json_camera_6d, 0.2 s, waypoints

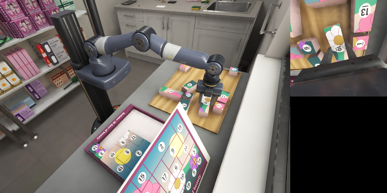R 313 27 794, 10 71 69, 91 21 -35, 43. Base. Camera 653, -10 -71 -69
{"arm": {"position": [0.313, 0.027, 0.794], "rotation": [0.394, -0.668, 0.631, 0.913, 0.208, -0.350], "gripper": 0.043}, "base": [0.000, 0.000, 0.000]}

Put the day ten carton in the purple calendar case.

{"arm": {"position": [0.310, 0.013, 0.779], "rotation": [0.394, -0.668, 0.631, 0.913, 0.207, -0.351], "gripper": 0.033}, "base": [0.000, 0.000, 0.000]}
